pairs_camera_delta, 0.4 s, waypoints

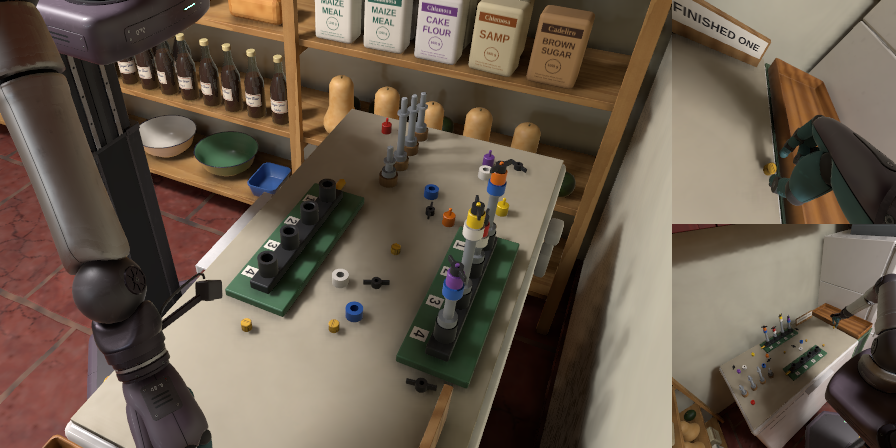R -170 284 715, 2 77 64, 56 52 -64, 14, tips 15 26 124, 15 67 125, 6 43 75, -10 40 66, -22 39 60. Base. Camera 739, 0 -75 -66

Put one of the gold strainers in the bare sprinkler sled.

position x=+1 y=+17 z=+14 grip=-4 thumb thumb_x=+0 thumb_y=+5 thumb_z=+0 index index_x=+0 index_y=-4 index_z=+0 middle middle_x=+0 middle_y=+0 middle_z=+0 ring ring_x=+0 ring_y=+0 ring_z=+0 little little_x=+0 little_y=+0 little_z=+0 | base forward=+0 left=+0 turn_left=+0.0
